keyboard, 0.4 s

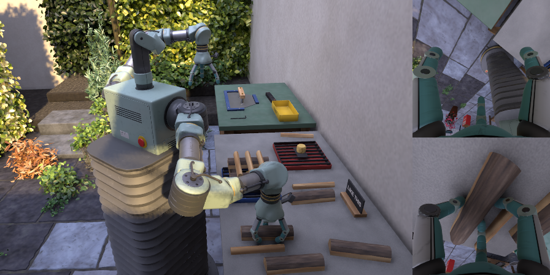R 175 759 758, 0 100 -1, -2 -1 -100, 57, tips 0 -41 146, 30 18 146, -29 18 146. L -32 472 1575, 0 100 0, 91 0 -41, 142, tips 0 82 147, 71 -41 147, -71 -41 147. Base. Camera 1624, -2 46 89, 100 4 0

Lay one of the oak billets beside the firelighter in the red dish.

R> d2 r16 w1 x25 thumb 0 9 -2 index -9 -5 -3 middle 10 -5 -3
